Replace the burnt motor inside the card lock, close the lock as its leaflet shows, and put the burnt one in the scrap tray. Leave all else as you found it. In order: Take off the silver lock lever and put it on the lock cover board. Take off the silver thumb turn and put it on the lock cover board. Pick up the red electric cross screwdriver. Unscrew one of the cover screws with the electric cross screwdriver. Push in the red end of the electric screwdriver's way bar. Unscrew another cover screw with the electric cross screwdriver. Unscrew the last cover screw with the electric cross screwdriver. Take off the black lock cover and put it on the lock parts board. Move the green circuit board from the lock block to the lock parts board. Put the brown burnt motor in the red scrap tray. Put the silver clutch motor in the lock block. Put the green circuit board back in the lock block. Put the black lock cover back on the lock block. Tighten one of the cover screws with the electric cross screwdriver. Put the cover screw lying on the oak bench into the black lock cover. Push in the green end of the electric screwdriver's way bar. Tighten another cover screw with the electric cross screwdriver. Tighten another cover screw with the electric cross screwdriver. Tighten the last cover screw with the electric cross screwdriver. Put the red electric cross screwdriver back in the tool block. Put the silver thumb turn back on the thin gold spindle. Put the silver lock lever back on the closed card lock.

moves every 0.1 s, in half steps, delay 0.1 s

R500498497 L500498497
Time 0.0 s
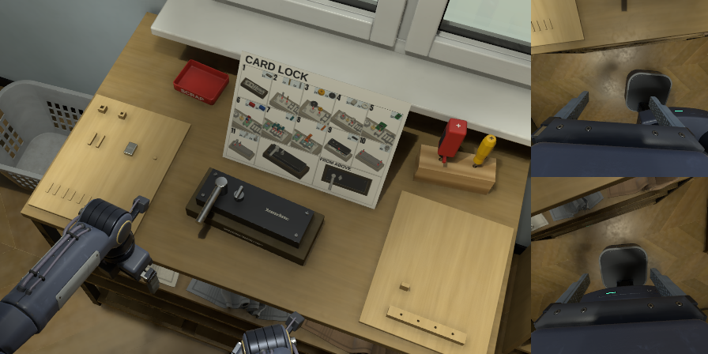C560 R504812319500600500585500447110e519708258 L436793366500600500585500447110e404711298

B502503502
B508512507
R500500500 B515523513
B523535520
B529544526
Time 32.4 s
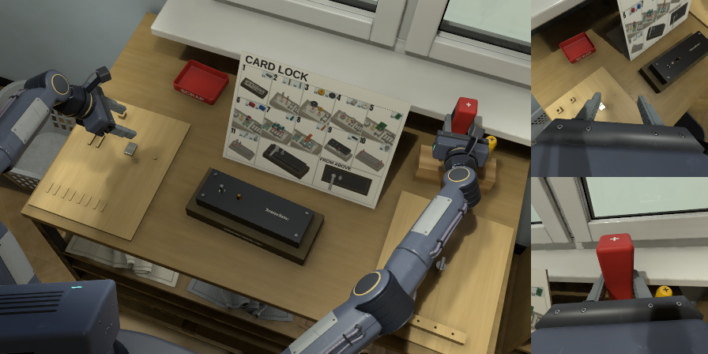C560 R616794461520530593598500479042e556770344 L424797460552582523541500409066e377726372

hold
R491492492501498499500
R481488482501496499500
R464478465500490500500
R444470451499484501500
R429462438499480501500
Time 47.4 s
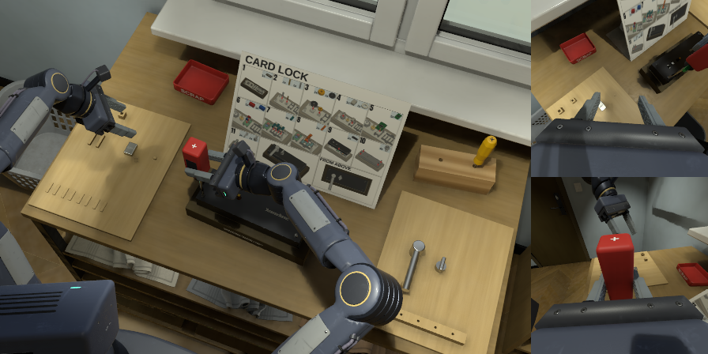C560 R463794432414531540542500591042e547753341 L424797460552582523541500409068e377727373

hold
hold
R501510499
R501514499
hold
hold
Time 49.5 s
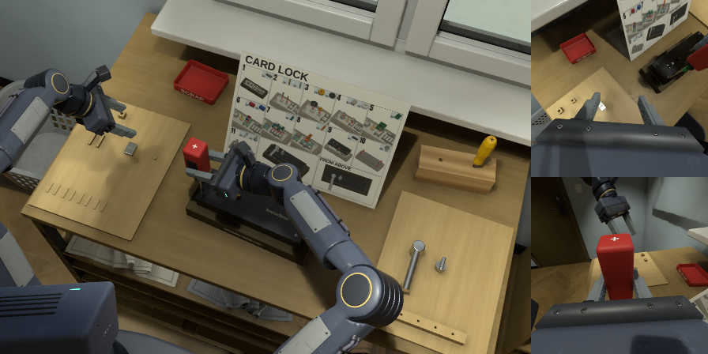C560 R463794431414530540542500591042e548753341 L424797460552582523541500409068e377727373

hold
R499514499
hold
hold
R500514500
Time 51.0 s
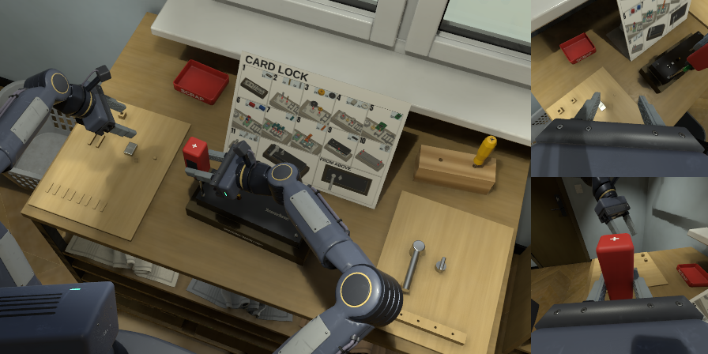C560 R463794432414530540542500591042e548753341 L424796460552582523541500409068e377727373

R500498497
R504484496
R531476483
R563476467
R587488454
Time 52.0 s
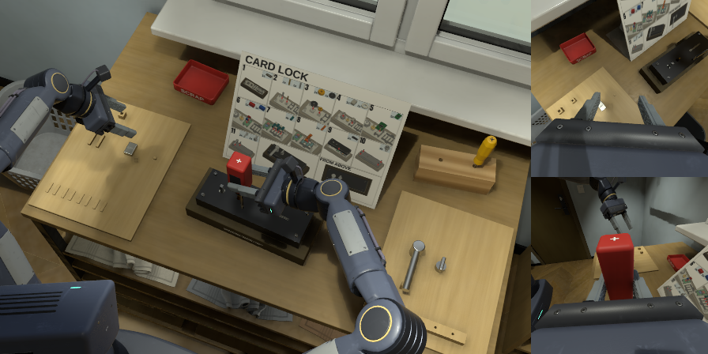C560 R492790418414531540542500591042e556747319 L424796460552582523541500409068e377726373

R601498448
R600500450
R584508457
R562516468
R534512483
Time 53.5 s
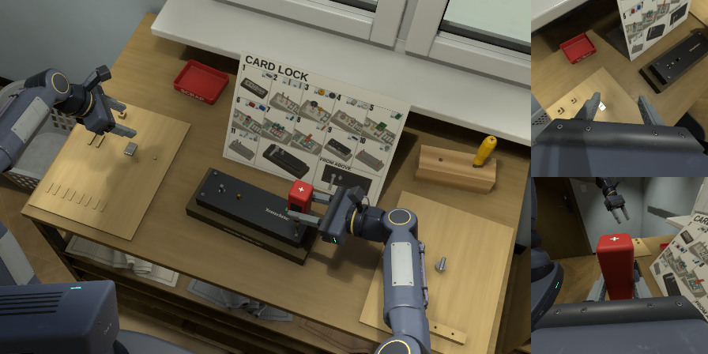C560 R519793405414531540542500591042e559749308 L424796460552582523541500409068e377726373

hold
R500500497
R500502497
R499504499
R499506499
R499506499
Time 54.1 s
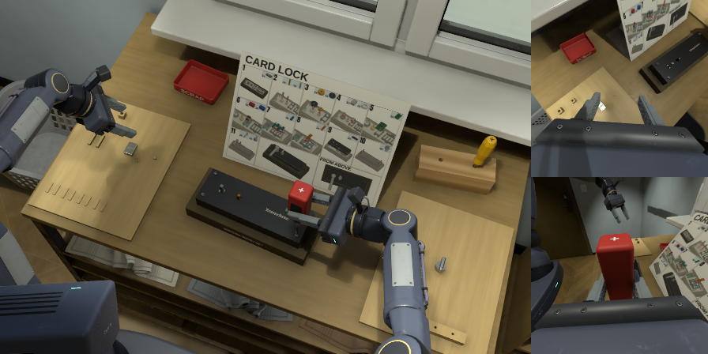C560 R519794406414531540542500591042e560749309 L424796460552582523541500409068e377726373

R500506497
R499506499
hold
hold
R499510499
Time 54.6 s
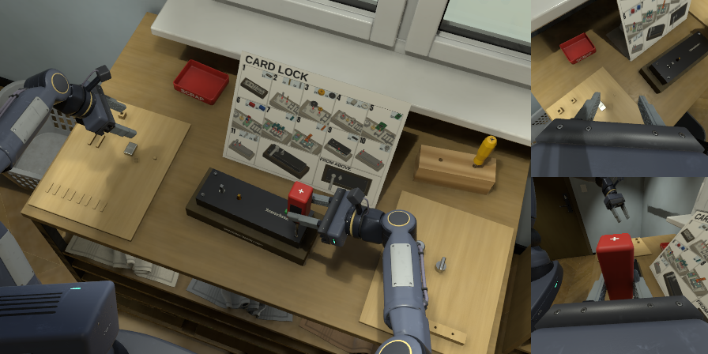C560 R519795405414531540542500591042e560750309 L424796460552582523541500409068e377726373

R499514499
R499516499
hold
R500516500
hold
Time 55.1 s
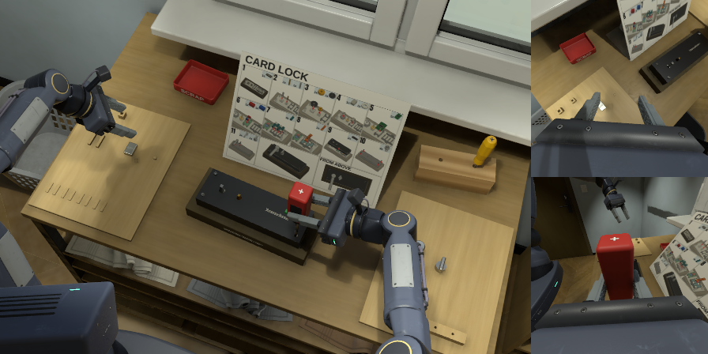C560 R519795405414530540542500591042e560750309 L424797460552582523541500409068e377726373

hold
hold
hold
hold
R499516499
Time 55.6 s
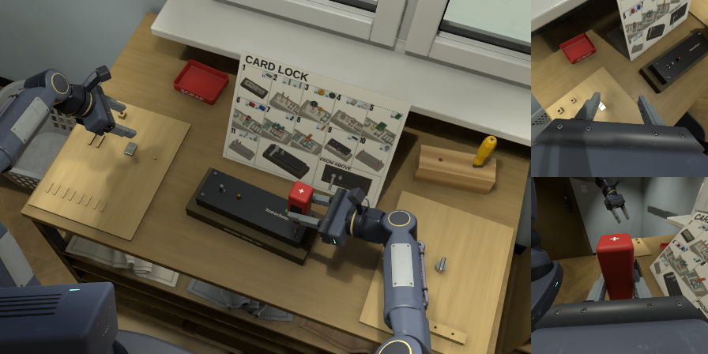C560 R519794405414530540542500591042e560750309 L424797460552582523541500409068e377727373

hold
hold
hold
hold
hold
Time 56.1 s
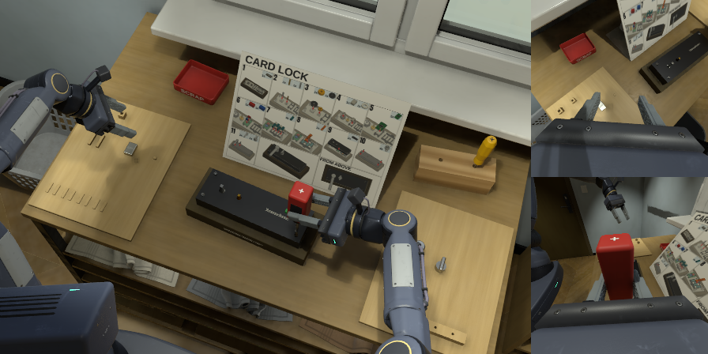C560 R519794405414530540542500591042e560750309 L424796460552582523541500409068e377727373

hold
R499516499
hold
hold
hold
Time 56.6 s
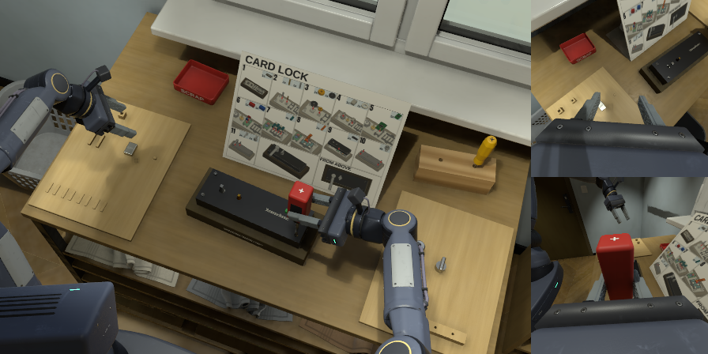C560 R519794405414530540542500591042e560750309 L424797460552582523541500409068e377727373

hold
hold
hold
hold
R500518500
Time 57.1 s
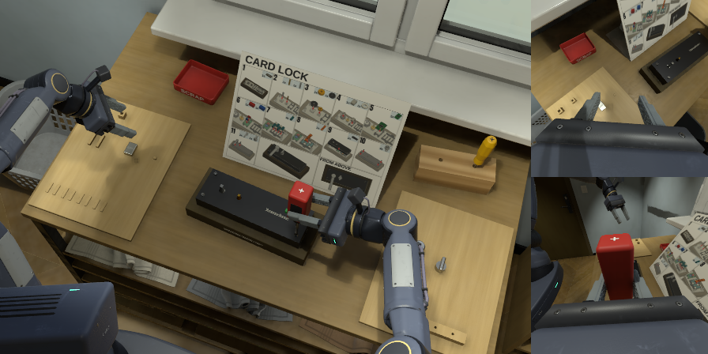C560 R519794405414530540542500591042e560749309 L424796460552582523541500409068e377726373

hold
hold
R499518499
hold
hold
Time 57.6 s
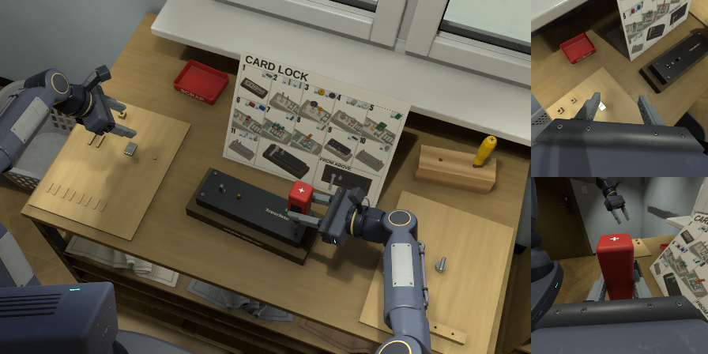C560 R519794405413530540542500591042e560750309 L424796460552582523541500409068e377727373

hold
hold
hold
hold
hold
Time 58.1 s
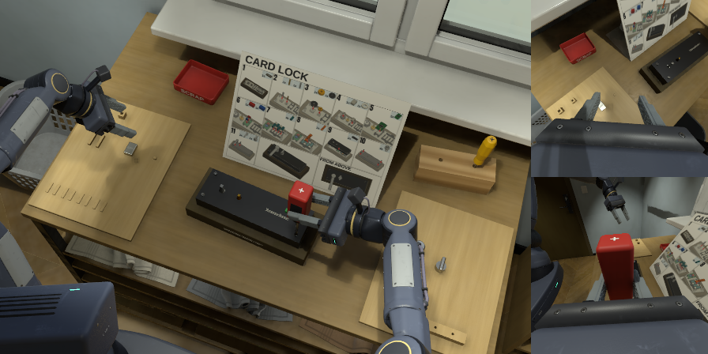C560 R519794405413530540542500591042e560750309 L424796460552582523541500409068e377727373

R499500499
R501486504
R514478531
R529478559
R533496569
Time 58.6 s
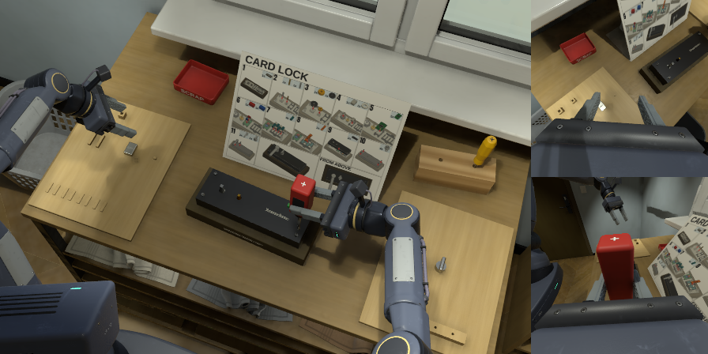C560 R521791410414531540542500591042e559750310 L424796460552582523541500409068e377727373

R527510561
R514512534
hold
R500498497
hold
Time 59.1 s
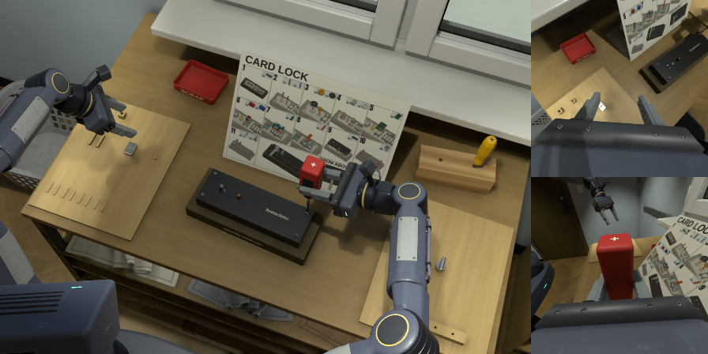C560 R525793420414531540542500591042e561757322 L424796460552582523541500409068e377726372

hold
hold
R499500499
R499504499
R499506499
R501508499
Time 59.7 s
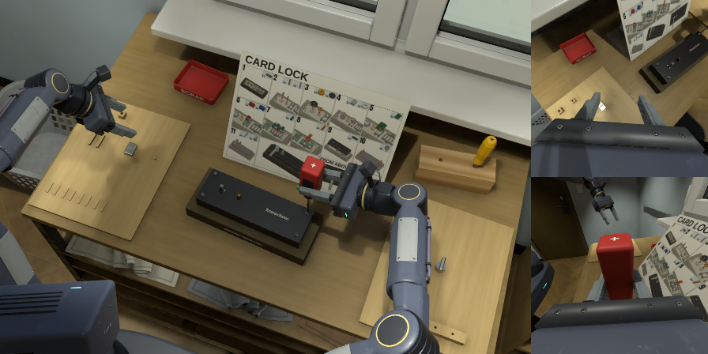C560 R525794420414531540542500591042e561757321 L424796460552582523541500409068e377726373

R500506497
R499506499
hold
hold
hold
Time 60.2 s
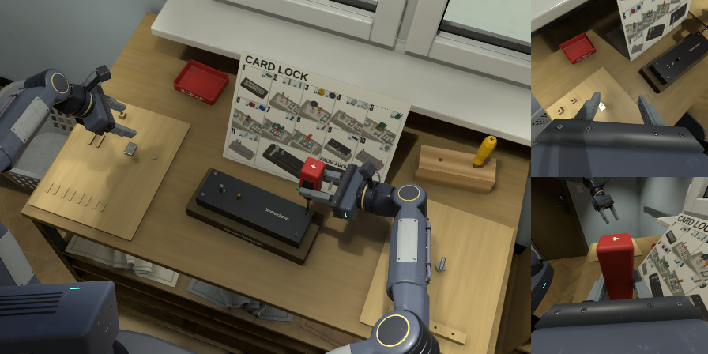C560 R525794420414531540542500591042e562757322 L424796460552582523541500409068e377726373

R500510500
R500514500
hold
R499514499
hold
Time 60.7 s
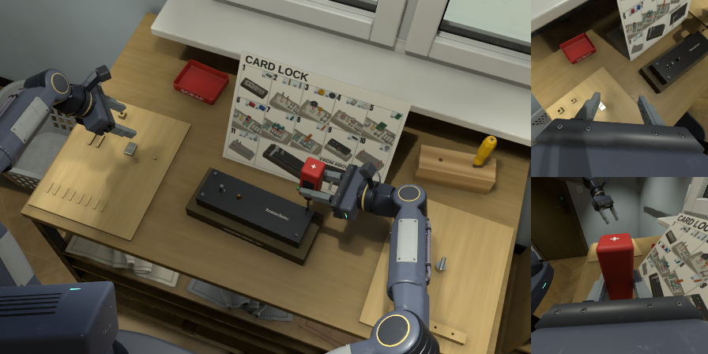C560 R525795420414530540542500591042e562758322 L424796460552582523541500409068e377726373

hold
hold
hold
R499514499
hold
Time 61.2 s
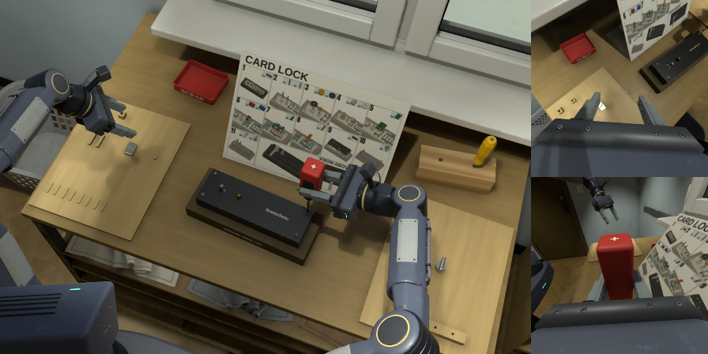C560 R525795420414530540542500591042e562758322 L424797460552582523541500409068e377726373

hold
R500514500
hold
hold
R499514499
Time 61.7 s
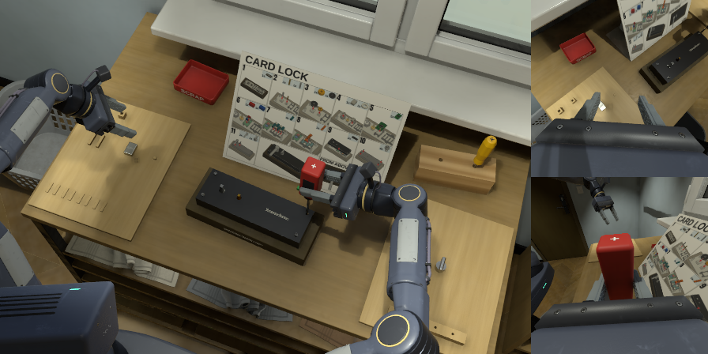C560 R526794420413530540542500591042e562758322 L424797460552582523541500409068e377726373

hold
hold
hold
R499514499
hold
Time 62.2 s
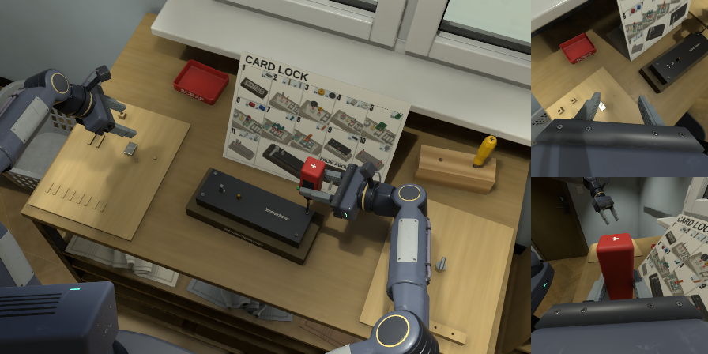C560 R525794420414530540542500591042e562758322 L424796460552582523541500409068e377726373

hold
hold
R500514500
hold
hold
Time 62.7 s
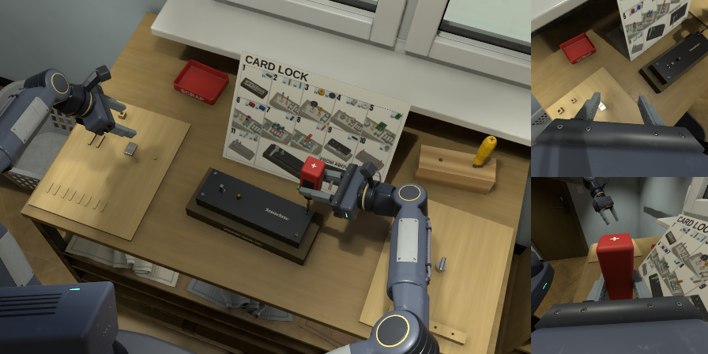C560 R526794420414530540542500591042e562757322 L424796460552582523541500409068e377726373

hold
R499516499
hold
hold
hold
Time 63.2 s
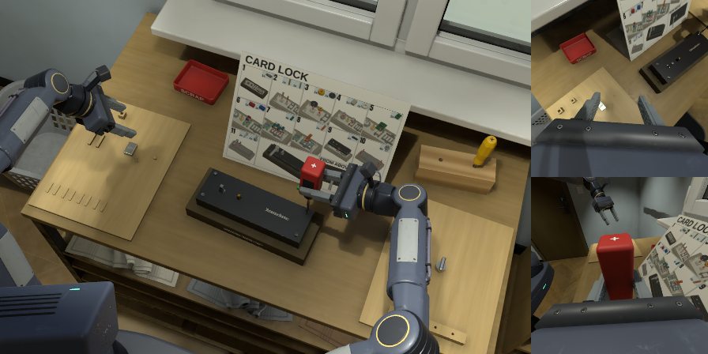C560 R525794420413530540542500591042e562758322 L424796460552582523541500409068e377726373

hold
hold
hold
hold
R499496499 L507502496500502503540
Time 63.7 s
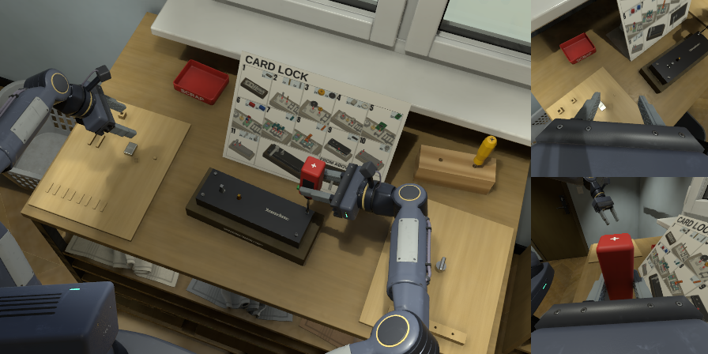C560 R525794420413530540542500591042e562758322 L424796460552582523541500409068e377726373

R503478497 L515504490500508503540
R518458487501506499500 L532510481500516503540
R541450473501514499500 L546514473500522506540
R569460458500524500500 L562520463500528508532
R589474450501530501500 L569524461500532508500
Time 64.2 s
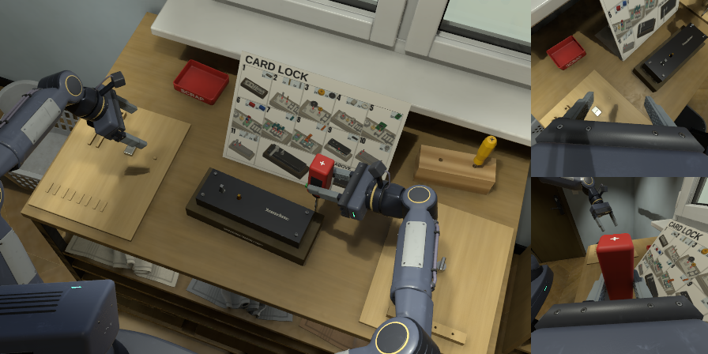C560 R531787417417531546548499588042e560753317 L432799457551584517530501404099e379727374

R601480442501536501500 L575526458500536508500
R600482444500536500500 L573524460500536508500
R589484450500530500500 L573524460502536510500
R575486458500524500500 L572526461502536510500
R545490474500516500500 L575526461499536510500
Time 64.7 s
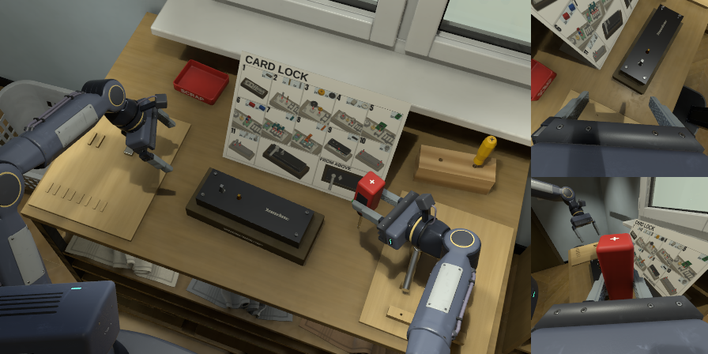C560 R556782404433531568571499570042e558746299 L451806447547588502498503400110e386729380

R514496489 L570524463499534510500
R499498499 L572526461500534508500
L569524461500534508500
L562520465500530508500
L552518473500526506500
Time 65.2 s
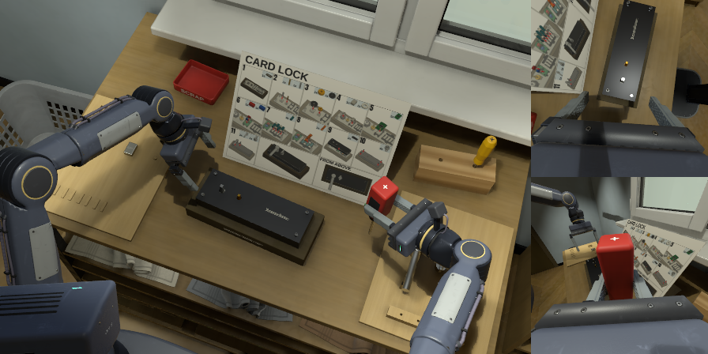C560 R560782402436531571574500567042e557744296 L469812437537592488468501405110e397733387

L532512481500518503500
L517506489501510501500
L506500494501504501500
hold
hold
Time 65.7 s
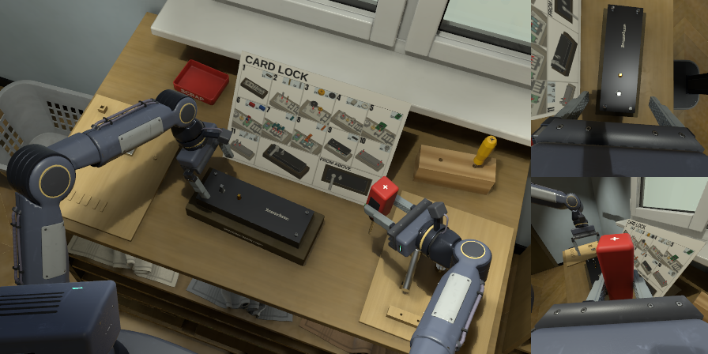C560 R560782402436531571574500567042e557744296 L476814434533593484457500410110e404736390

hold
hold
R496496499 L496500499
L494500500
L494500500
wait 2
L521510487504500510500
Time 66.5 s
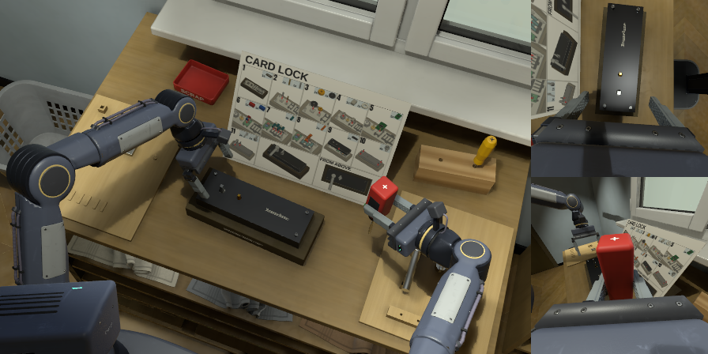C560 R560782402436531571574500567042e557744296 L476815434533593484457500410110e404736390

L546522476510500521500
L568530465514500528500
L569534464516500532500
L569540464516500532500
L566548464516500530500
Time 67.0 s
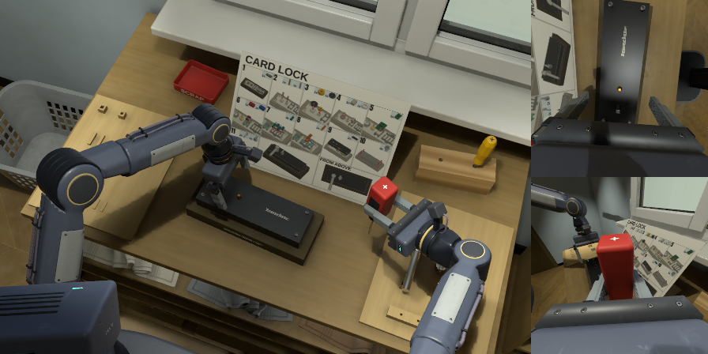C560 R560782402436531571574500567042e557744296 L489821428512599493457499410110e425739387

L542556477511500520500
L517562489
L501556499501500501500
L497542500
L499520499
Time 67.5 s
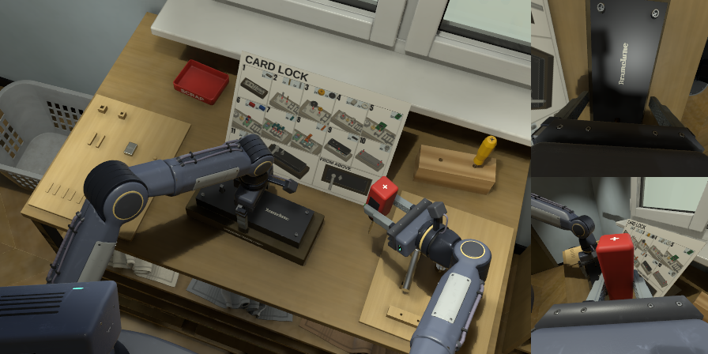C560 R559782402436531571574500567042e557744296 L497835424500600500457500410110e436745386

hold
hold
L497498500500500500460
L497498500500500500460
L499498499500500500460
L499498499
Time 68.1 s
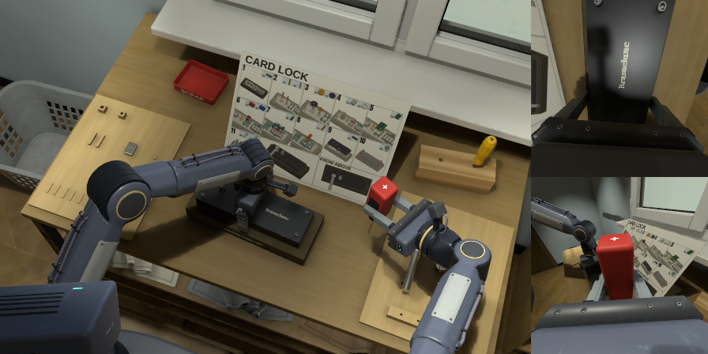C560 R560782402436531571574500567042e557744296 L497838424500600500457500410106e436746387

L497498497500500500460
L497500500500500500490
L497500500500500500490
L497500500500500500490
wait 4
L499494499
L497486497
L499472499
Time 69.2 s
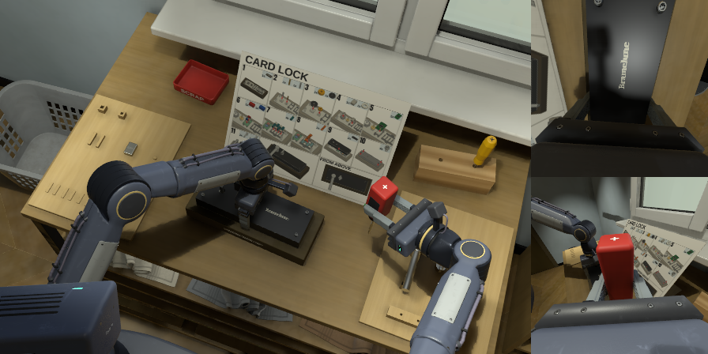C560 R560782402436531571574500567042e557744296 L497837424500600500457500410092e437746386

L499456499
L499438499
L499426499
L499434499
L496452499
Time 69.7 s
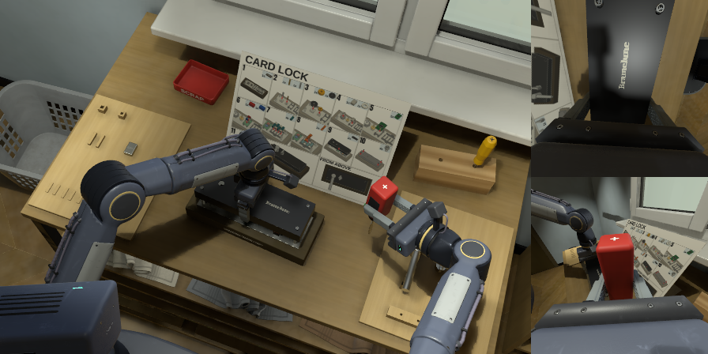C560 R560782402436531571574500567042e557744296 L497826424500600500457500410092e434742384

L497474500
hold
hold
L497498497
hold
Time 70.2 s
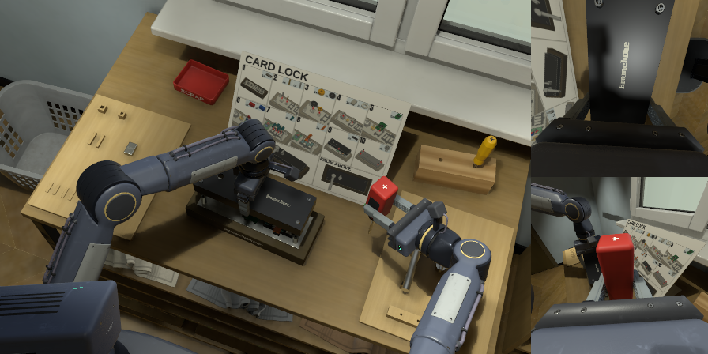C560 R560782402436531571574500567042e557744296 L497820424500600500457500410092e433741383

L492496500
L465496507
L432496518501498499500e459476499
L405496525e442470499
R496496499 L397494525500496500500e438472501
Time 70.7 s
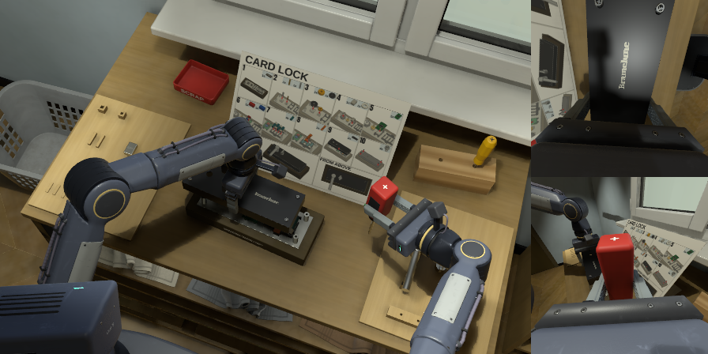C560 R560782402436531571574500567042e557744296 L489820427500600500458500409092e429738383

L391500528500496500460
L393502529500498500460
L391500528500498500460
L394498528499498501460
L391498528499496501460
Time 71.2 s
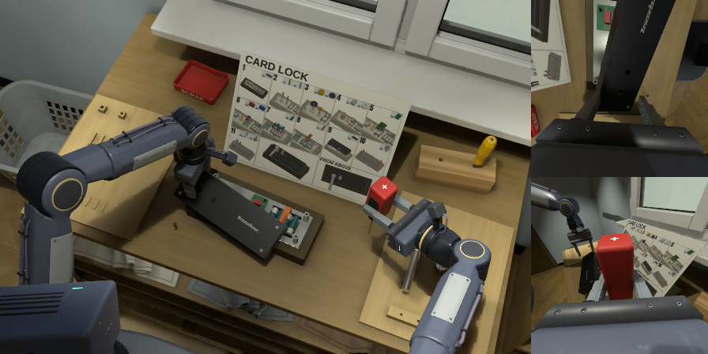C560 R559782402436531571574500567042e557744296 L462820433501600500460500408061e411731382

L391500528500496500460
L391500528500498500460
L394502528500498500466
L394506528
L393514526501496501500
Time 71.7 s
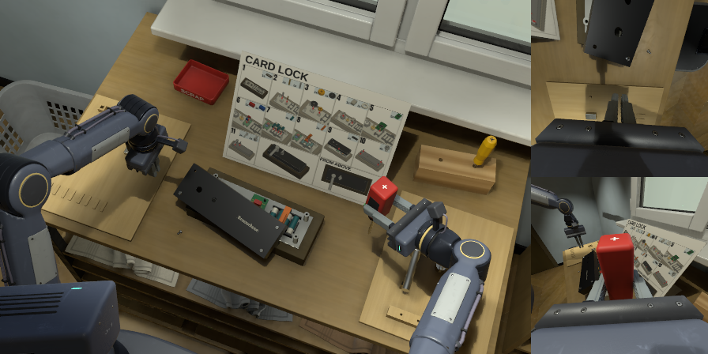C560 R559782402436531571574500567042e557744296 L435820441501600500462500407000e397729381

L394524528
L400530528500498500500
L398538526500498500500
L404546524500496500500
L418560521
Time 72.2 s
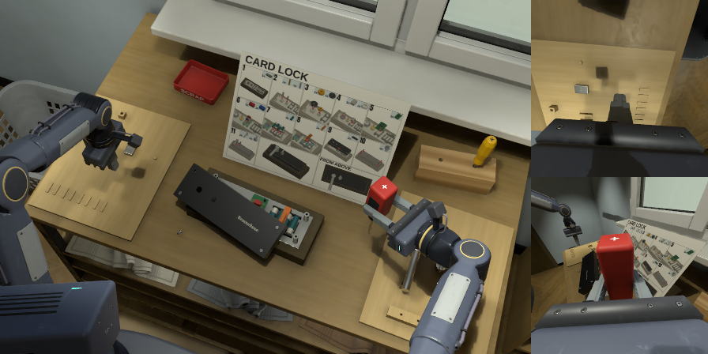C560 R559782402436531571574500567042e557744296 L408828448500600500464500407000e387730382

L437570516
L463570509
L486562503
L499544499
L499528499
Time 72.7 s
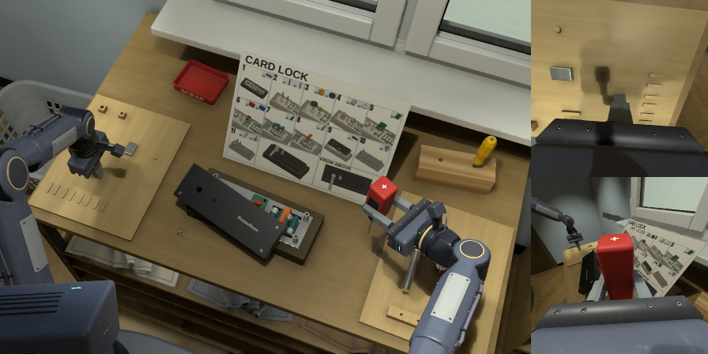C560 R559782402436531571574500567042e557744296 L398845451500600500465500406000e383737390

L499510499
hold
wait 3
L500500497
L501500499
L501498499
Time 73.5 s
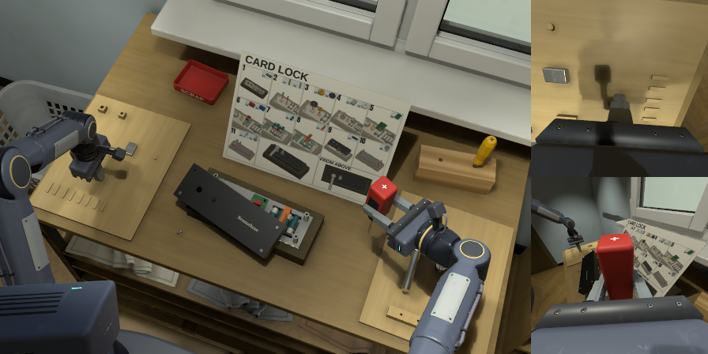C560 R559782402436531571574500567042e557744296 L398847450500600500466500406000e384739391

hold
hold
hold
L501490496500500500540
L506476494500500500540
L515450490500500500540e510476476
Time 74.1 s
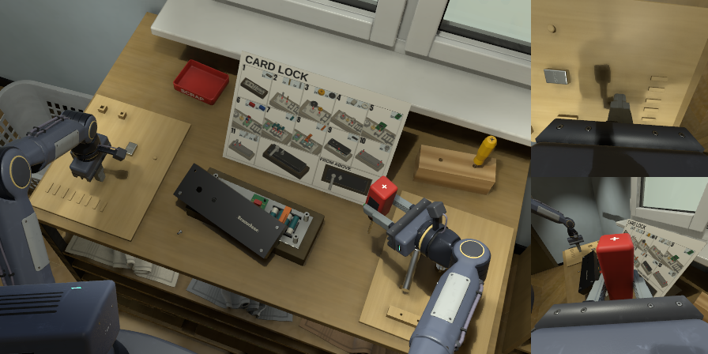C560 R559782402436531571574500567042e557744296 L398846450500600500466500406000e384738391

L522428486500500500540
L534412480501500499540
L542404477503502494540
L562412471506508489540
L579432465507512484540
